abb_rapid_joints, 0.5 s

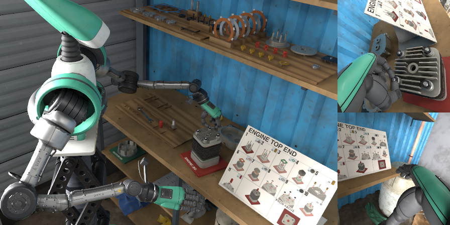R joints -42 36 9 129 -3 -25 67, 383 -293 166, 51 29 -81, 84 -38 39, 96, tips 15 -21 118, 21 115 119, 4 116 120, -12 116 116, -28 111 97. L joints 39 28 -35 78 48 -64 -11, 582 156 167, 0 1 -100, -82 57 1, 2, tips 19 -34 106, 18 -58 108, 7 -45 63, -10 -42 56, -22 -42 51. Torso joints 444. Base. Camera 185 -1098 1038, 13 84 -52, 99 -12 5
T_ROB_R: MoveAbsJ [-41.6,35.9,9.1,129.4,-2.5,-25.5,67.4], vmax, fine, tool0;
T_ROB_R: g_MoveTo 96.0;
T_ROB_R: Set_thumb [15.5,-20.7,118.1];
T_ROB_R: Set_index [21.4,115.3,118.7];
T_ROB_R: Set_middle [3.7,115.7,120.1];
T_ROB_R: Set_ring [-12.2,115.6,116.5];
T_ROB_R: Set_little [-27.7,111.4,97.2];
T_ROB_L: MoveAbsJ [39.5,27.6,-35.0,78.3,48.1,-63.6,-11.5], vmax, fine, tool0;
T_ROB_L: g_MoveTo 1.8;
T_ROB_L: Set_thumb [19.0,-34.4,106.2];
T_ROB_L: Set_index [18.3,-57.9,107.8];
T_ROB_L: Set_middle [6.5,-44.6,63.0];
T_ROB_L: Set_ring [-9.8,-42.2,56.2];
T_ROB_L: Set_little [-21.9,-41.7,51.2];
Set_torso [443.7];
Set_base [0.0,0.0,0.0];

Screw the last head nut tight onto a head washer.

T_ROB_R: MoveAbsJ [-41.5,35.9,9.0,129.4,-2.5,-25.5,67.4], vmax, fine, tool0;
T_ROB_R: g_MoveTo 95.6;
T_ROB_R: Set_thumb [15.5,-20.9,118.0];
T_ROB_R: Set_index [21.4,115.4,118.7];
T_ROB_R: Set_middle [3.8,115.9,119.6];
T_ROB_R: Set_ring [-12.1,115.4,116.9];
T_ROB_R: Set_little [-27.9,113.3,96.4];
T_ROB_L: MoveAbsJ [39.5,27.7,-34.9,78.0,49.1,-63.2,-13.2], vmax, fine, tool0;
T_ROB_L: g_MoveTo 0.0;
T_ROB_L: Set_thumb [19.6,-54.2,93.5];
T_ROB_L: Set_index [22.4,-40.2,95.9];
T_ROB_L: Set_ring [-9.9,-41.5,56.4];
T_ROB_L: Set_little [-21.2,-41.0,52.0];
